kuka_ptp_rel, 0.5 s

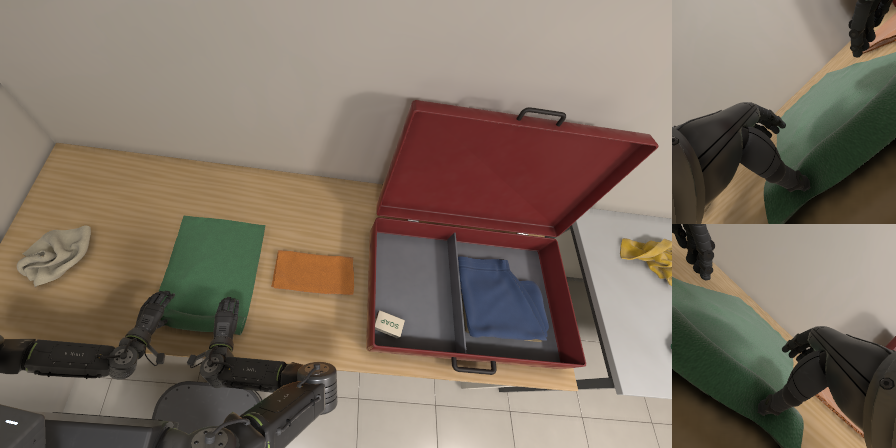R joints 35 41 -101 112 -41 -75 107, 405 -100 822, 50 5 -87, 86 8 50, 72, tips 13 -3 105, 18 81 106, 3 82 105, -11 82 102, -23 83 89. L joints 34 39 -100 111 -41 -74 104, 405 78 822, 49 -7 -87, -86 12 -50, 72, tips 13 3 104, 18 -82 106, 4 -82 105, -11 -82 102, -23 -80 89. Torso joints 803. Base. Camera 180 -328 1965, 45 -7 -89, 7 -99 12

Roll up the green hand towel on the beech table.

R: PTP_REL {A1 -2.58, A2 -0.37, A3 5.97, A4 -1.93, A5 0.86, A6 3.57, A7 -2.76}
R: GRIP(72.3)
L: PTP_REL {A1 -2.74, A2 -0.30, A3 6.33, A4 -2.00, A5 0.77, A6 3.99, A7 -2.98}
L: GRIP(72.3)
